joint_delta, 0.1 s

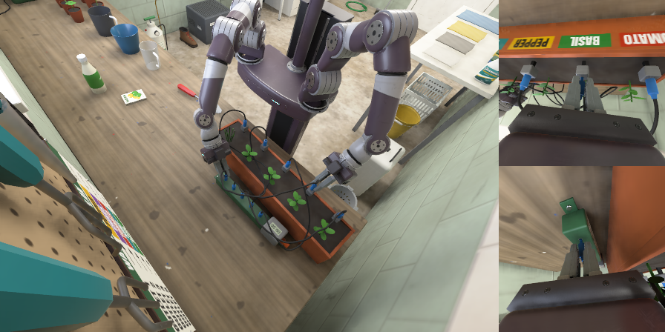R joints -26 42 38 59 61 34 -104, 506 156 955, 9 59 -80, -99 16 1, 12. L joints 61 9 33 108 60 41 -131, 337 432 1049, 54 -19 -82, 33 94 0, 12. Torso joints 776. Base. Camera 794 479 1700, -44 -32 -84, -71 69 10

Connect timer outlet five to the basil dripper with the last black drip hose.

R499509498494498499502488 L499503505497506496493488 B500500500
